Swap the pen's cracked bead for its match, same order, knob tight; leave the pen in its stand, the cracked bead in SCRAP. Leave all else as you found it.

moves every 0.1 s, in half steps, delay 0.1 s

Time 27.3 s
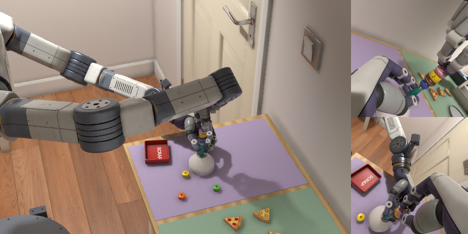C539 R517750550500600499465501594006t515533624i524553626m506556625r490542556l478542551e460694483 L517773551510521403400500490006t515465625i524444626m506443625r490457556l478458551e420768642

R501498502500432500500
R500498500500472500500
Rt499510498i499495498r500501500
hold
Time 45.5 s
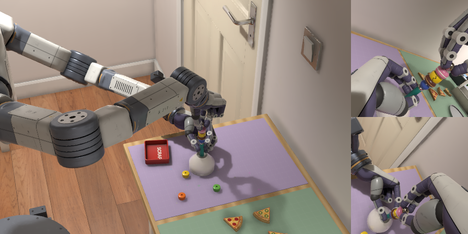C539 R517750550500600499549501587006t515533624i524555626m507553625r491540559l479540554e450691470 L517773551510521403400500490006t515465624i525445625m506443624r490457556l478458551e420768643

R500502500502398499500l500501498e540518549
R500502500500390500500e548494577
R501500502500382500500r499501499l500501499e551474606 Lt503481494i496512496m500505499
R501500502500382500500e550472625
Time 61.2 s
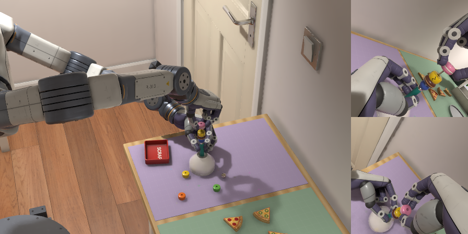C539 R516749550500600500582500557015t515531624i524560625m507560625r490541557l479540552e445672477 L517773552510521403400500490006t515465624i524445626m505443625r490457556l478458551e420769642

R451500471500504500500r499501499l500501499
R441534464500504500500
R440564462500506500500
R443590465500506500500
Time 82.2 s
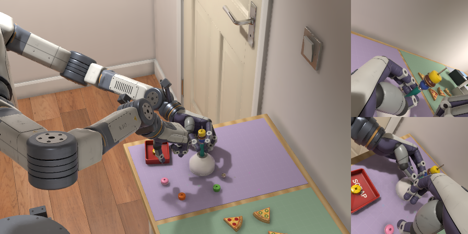C539 R494772540500600500586500552038t515520624i524573625m506573625r490540566l479539559e439696457 L517773552510521403400500490007t515465625i524444626m506443625r490457556l478458551e420768642

R483550478
R491524490
R497510497
hold
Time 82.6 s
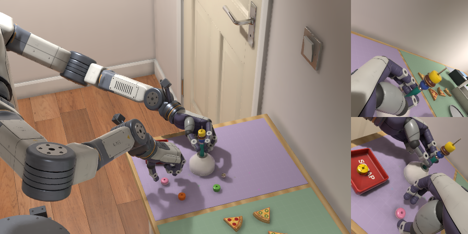C539 R491783535500600500587500550038t515520624i524573625m506573625r490540566l479539559e437700454 L517773552510521403400500490007t515465625i524444626m506443625r490457556l478458551e420769642

hold
R500500500 Lm499507497
R500506500t500505500i500495500m500495500
R499516498
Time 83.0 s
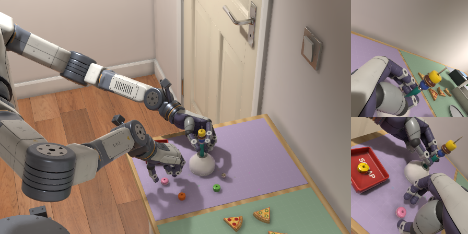C539 R491783535500600500587500550038t515520624i524573625m506573625r490540566l479539559e437700454 L517773552510521403400500490006t515465625i524444626m506443625r490457556l478458551e420769642

R499524498t500505500i500495500m500495500
R501524498t500505500i500495500m500495500
R500518500t500504500i500495500m500495500e512496511
Rt500504500i500495500m500495500e506492506
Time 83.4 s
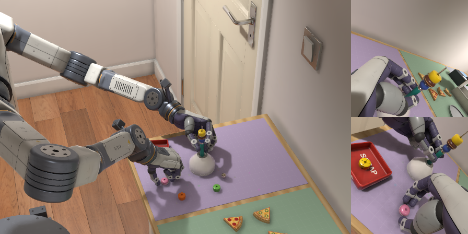C539 R491787535500600500587500550022t515528624i524565626m506565625r490540566l479539559e439701455 L517773552510521403400500490006t515465625i524444626m505443625r490457556l478458551e420769642

R500504500t500504500i500494500m500495500
Rt500504500i500494500m500495500
Rt500500499i500496500m500495500
Rt500504499i499498499m500499499
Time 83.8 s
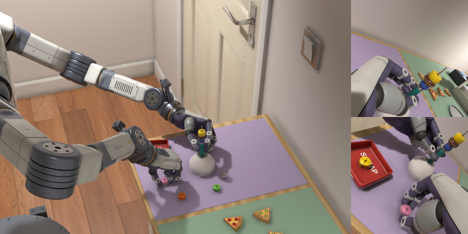C539 R491788535500600500587500550016t515530625i524561626m506561626r490540566l479539559e439700456 L517773552510521403400500490006t515465625i524444626m505443625r490457556l478458551e420769642

Rt501509497i499497498m500498498r500500498l500500499
Rt501514497i499496498m500497498r500500497l501500497
Ri499495498m500496498
Rt501511497i499494498m500495498r500500497l501501497
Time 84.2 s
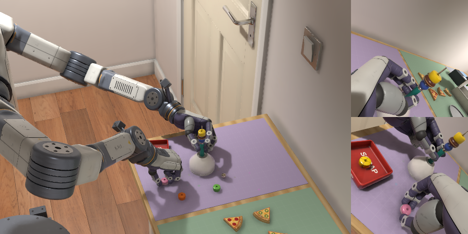C539 R491788535500600500587500550015t515531624i524561625m506561625r490540564l479539557e439700456 L517773552510521403400500490006t515465625i524444626m505443625r490457556l478458551e420769642

Ri499493498r500500497
Rl500500498
R500490500r500500497l500500498
R500476500e494480502
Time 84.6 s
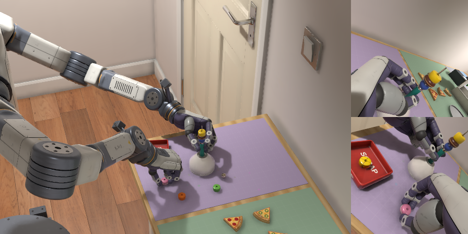C539 R491787535500600500587500550014t515531624i524561625m506561625r490540560l479540554e439700456 L517773552510521403400500490006t515465625i524444626m505443625r490457556l478458551e420769642

R507452504r500501497l500501498e494468506
R519426513500498500500e493452511
R531406520e495440518
R541396525498496501500r500501498l500501499e501444523
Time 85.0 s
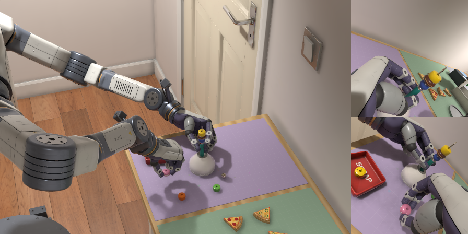C539 R493778536500600500586499551014t515531624i524561625m506561625r490541558l478540552e438695456 L517773552510521403400500490006t515465625i524444626m505443625r490457556l478458551e420769642

R546392528498494501500e504448526
R549392529500492500500
R551396531500492500500r500501499l500501499
R557402535500494500500
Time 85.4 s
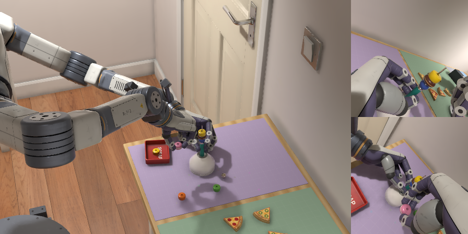C539 R501757541500600500584500554014t515531624i524561625m506561625r490542556l478541551e438684461 L517773552510521403400500490006t515465625i524444626m505443625r490457556l478458551e420768642

R560424538500494500500 Lt502483494
R562454540
R551488531
R535510521
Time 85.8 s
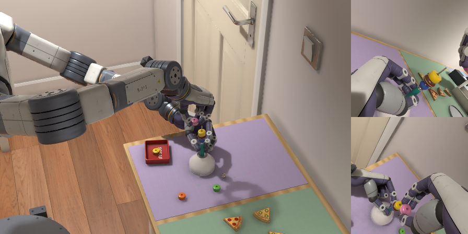C539 R513744548500600500582500557014t515531624i524561625m506561625r490543556l478542551e442677470 L517773552510521403400500490006t515465625i524444626m505443625r490457556l478458551e420768642

R517516509
R507510502502498499500
hold
hold
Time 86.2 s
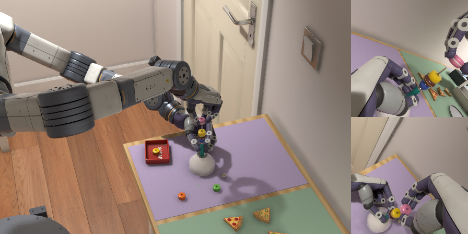C539 R516746550500600500582500557014t515531624i524561625m506561625r490543556l478542551e446677474 L517773552510521403400500490006t515465625i524444626m505443625r490457556l478458551e420768642

hold
R500502500
R501504502
R501508502
R502508501
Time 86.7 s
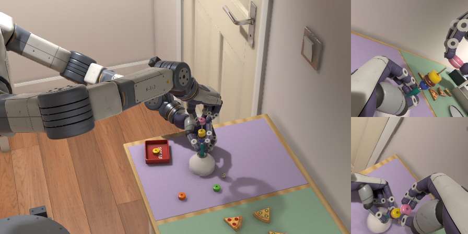C539 R516747550500600500582500557014t515531624i524561625m506561625r490543556l478542551e446677473 L517773552510521403400500490006t515465625i524444626m505443625r490457556l478458551e420768642

R502508499
R502510499
R500512500
R500512500
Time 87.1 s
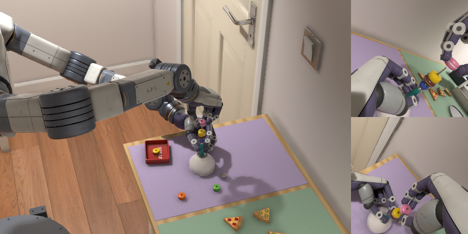C539 R516749550500600500582500557014t515531624i524561625m506561625r490543556l478542551e446678474 L517773552510521403400500490006t515465625i524444626m505443625r490457556l478458551e420768642

R500510500
R500512500
R500512500
R500512500
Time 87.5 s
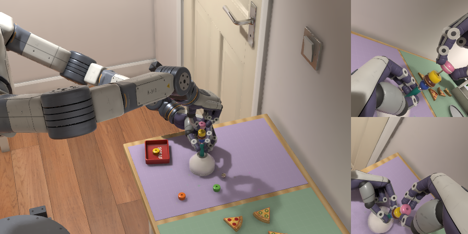C539 R516751550500600500582500557014t515531624i524561625m506561625r490543556l478542551e447678474 L517773552510521403400500490006t515465625i524444626m505443625r490457556l478458551e420768642

R500512500 Lt501483494i499510496m500507496
R500512500
R502512499
hold
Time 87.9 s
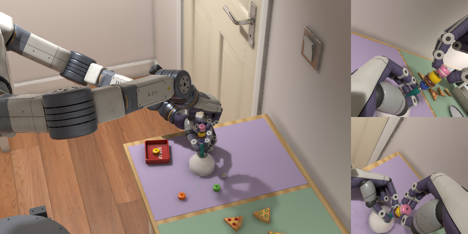C539 R516753550500600500582500557014t515531624i524561625m506561625r490543556l478542551e447679474 L517773552510521403400500490006t515465625i525445626m505443625r490457556l478458551e420768642

hold
R500500500
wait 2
Rt501505499i499497499m500498499
R500498500t501500500i500499500m500499500
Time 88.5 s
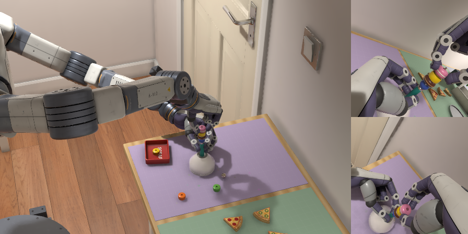C539 R516754550500600500582500557014t515531624i524561625m506560625r490543556l478542551e448679474 L517773552510521403400500490006t515465625i525445626m505443625r490457556l478458551e420768642

Rt500498500i500502500m500502500
R500496500t500496500i500504500m500505500
R500486500t499494500i500508500m500508500r500499502l500499501
R502472499t500495500r500497503l501497503
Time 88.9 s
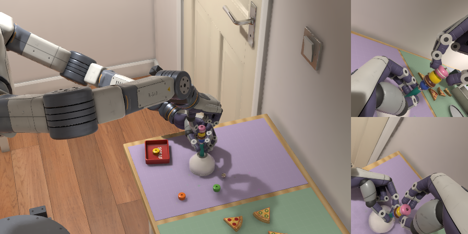C539 R516753550500600500582500557019t515529624i524563625m506562625r490543556l478542551e448679474 L517773552510521403400500490006t515465625i525445626m505443625r490457556l478458551e420768642

R511464495t500498500r500498506l501498506
R521470487500502500500r500499504l501498505
R532494480498504501500i499500500r500500503l500500502
R535522479r500500502l500500502
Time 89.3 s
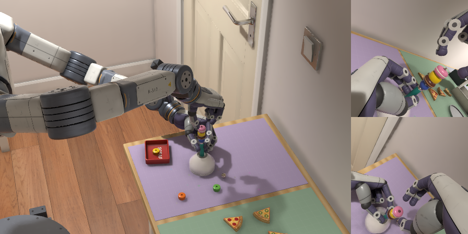C539 R518748549500600500582500557030t515524624i524569626m506569625r490540561l479539556e447678474 L517773552510521403400500490006t515465625i525445626m505443625r490457556l478458551e420768642

R537560478500504500500r500500502
R535586479500506500500r500500502l501499502
R533606477500508500500r500500502l500500502
R532608480500508500500r500500502l500500502
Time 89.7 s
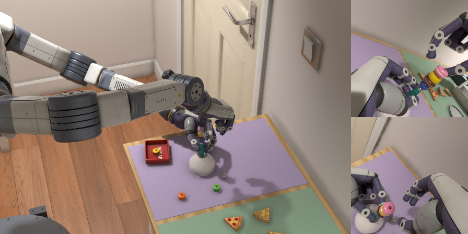C539 R525756545500600500584500555030t515525624i523569626m506569625r490540564l479539558e450682475 L517773552510521403400500490006t515465625i525445626m505443625r490457556l478458551e420768642

R530606482l500500501
R526596484500506500500
R521576487
R514550492499504498500 Lt502482494i497510496
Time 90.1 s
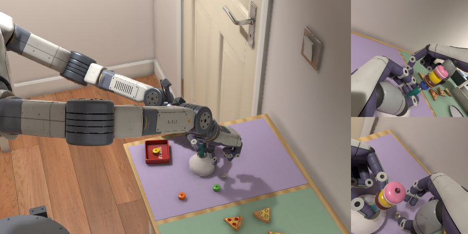C539 R530776541499600500586501551030t515525624i523569626m506569625r490540565l478539560e456690479 L517773552510521403400500490006t515465625i525445626m505443625r490457556l478458551e420768642

R507526496
R501510498
hold
hold
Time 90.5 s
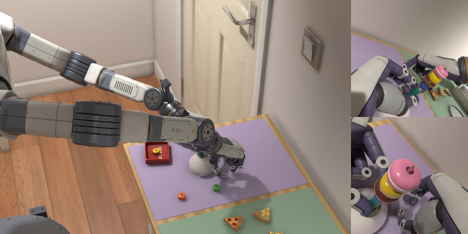C539 R532783540500600500587500550030t515525624i523569626m506569625r490540565l478539560e459692481 L517773552510521403400500490006t515465625i525445626m505443625r490457556l478458551e420768642

hold
R498510501t500505500i500494500m500495500
R496520501
R496526499t500505500i500494500m500495500
R498520501t500504500i500494500m500495500
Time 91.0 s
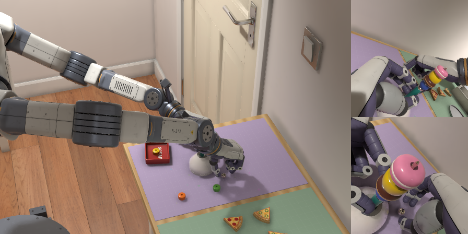C539 R532786540500600500587500550021t515529624i523564626m506565625r490540565l478539560e459693482 L517773552510521403400500490006t515465625i525445626m505443625r490457556l478458551e420768642

R500512500t500504500i500494500m500495500
Rt500504500i500494500m500495500
Rt500504500i500494500m500495500
Rt500505500i500494500m500495500
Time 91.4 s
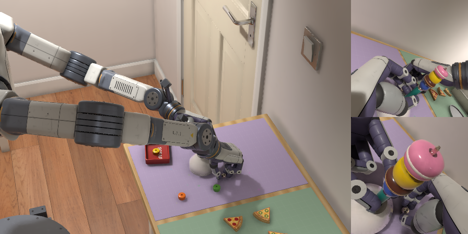C539 R532788540500600500587500550011t515533624i523558626m506559625r490540565l478539560e460694483 L517773552510521403400500490006t515465625i525445626m505443625r490457556l478458551e420768642

Rt500500499i500498499m500494500
Rt500504499i500497499m500499499
Rt501510497i499496498m500498498r500500498l501501498
Rt501513496i499495498m499498497r500500497
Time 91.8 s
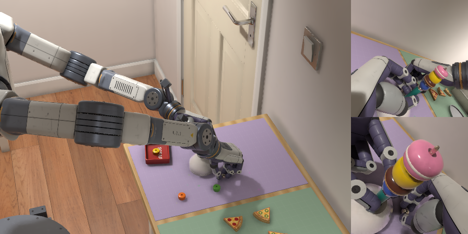C539 R532787540500600500587500550008t515532625i524555626m507556626r490540565l478539560e460694483 L517773552510521403400500490006t515465625i525445626m505443625r490457556l478458551e420768642

Rt501509497i499496498l501500497 Lt503482494i497511496m500506498
Rt501509498i499495499m500495498r500500497l500500498
Rr500500497l500500498
R500498500i499495498r500500497l500500498
